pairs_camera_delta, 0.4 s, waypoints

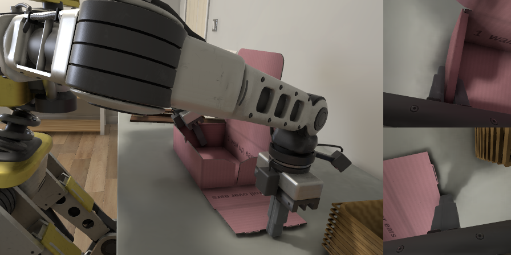R 144 173 499, -9 94 33, 31 34 -89, 0. L 30 38 866, 43 80 42, 31 31 -90, 9. Base. Camera 1098, 8 -95 -30

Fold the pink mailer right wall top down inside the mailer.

R: position x=+0 y=-22 z=+2 rotation rx=+14.6 ry=-0.6 rz=+5.0 grip=+1 | L: position x=+2 y=+8 z=+4 rotation rx=+0.5 ry=+0.5 rz=-1.4 grip=-9 | base forward=+0 left=+0 turn_left=+0.0
